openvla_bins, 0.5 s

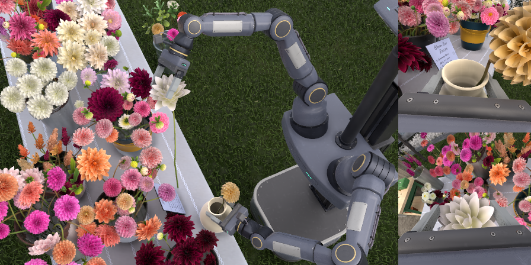R -123 -144 1266, -43 88 21, -53 -44 72, 98. L 64 291 1506, -74 -40 54, 64 -66 39, 73. Camera 1608, -1 -52 -86

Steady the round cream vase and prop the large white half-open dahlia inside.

176 167 131 134 99 83 219 128 128 128 128 128 128 161
